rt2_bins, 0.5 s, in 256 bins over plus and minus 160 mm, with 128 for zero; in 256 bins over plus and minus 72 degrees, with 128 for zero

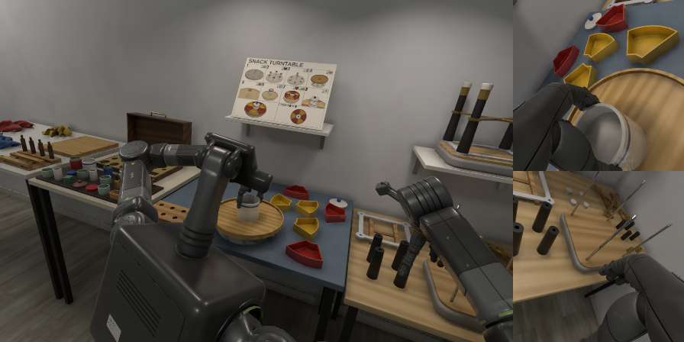R 519 -328 195, 0 0 -100, 92 -39 0, 96, tips 15 -12 123, 21 106 124, 4 106 125, -13 107 122, -28 104 102. L 543 242 111, 0 1 -100, -99 15 0, 75, tips 15 0 125, 24 -90 125, 6 -91 125, -10 -43 56, -22 -42 51. Base. Camera -129 -358 594, 71 61 -37, 67 -74 8

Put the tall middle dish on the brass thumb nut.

0 128 128 128 128 128 128 0 128 128 128 128 128 128 128 128 128 128 128 128 128 128 128 128 128 127 128 128 128 38 127 149 128 129 114 128 128 117 129 128 128 128 128 128 128 128 128 128
